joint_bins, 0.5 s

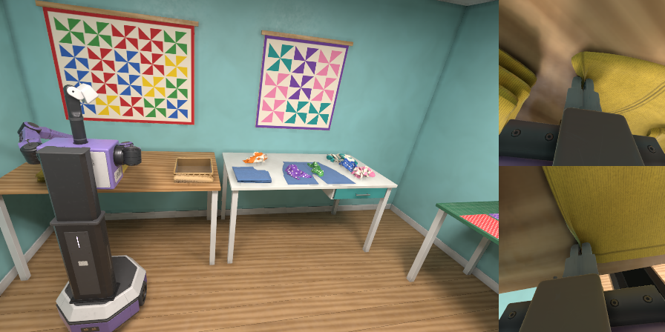R joints 79 -16 81 84 -69 -100 133, 295 193 14, 0 0 -100, -1 -100 0, 3. L joints 106 37 48 81 90 72 -133, 571 256 14, 0 0 -100, 53 -85 0, 4. Torso joints 709. Base. Camera -1315 -672 881, 90 -18 -39, -15 -98 9

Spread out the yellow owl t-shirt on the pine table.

128 130 127 130 128 129 128 15 127 127 129 127 128 127 129 0 128 128 128 128
